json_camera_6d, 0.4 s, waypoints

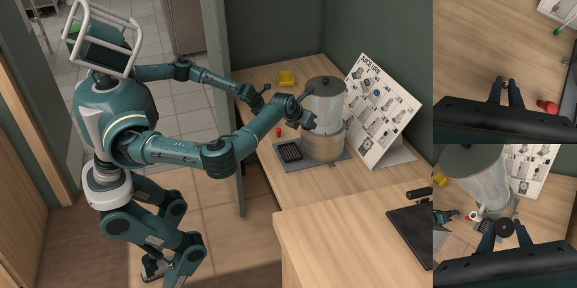R 311 -70 1349, 53 25 81, 72 38 -59, 39. L 250 -119 1769, 59 44 67, 43 54 -73, 15. Base. Camera 1080, -12 -77 -63
{"right": {"position": [0.311, -0.070, 1.349], "rotation": [0.449, -0.893, -0.025, 0.717, 0.376, -0.587], "gripper": 0.039}, "left": {"position": [0.250, -0.119, 1.769], "rotation": [0.682, -0.720, -0.133, 0.427, 0.539, -0.726], "gripper": 0.015}, "base": [0.000, 0.000, 0.000]}

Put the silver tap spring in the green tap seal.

{"right": {"position": [0.311, -0.070, 1.349], "rotation": [0.448, -0.893, -0.025, 0.717, 0.376, -0.587], "gripper": 0.000}, "left": {"position": [0.249, -0.123, 1.766], "rotation": [0.681, -0.720, -0.134, 0.426, 0.539, -0.726], "gripper": 0.009}, "base": [0.000, 0.000, 0.000]}
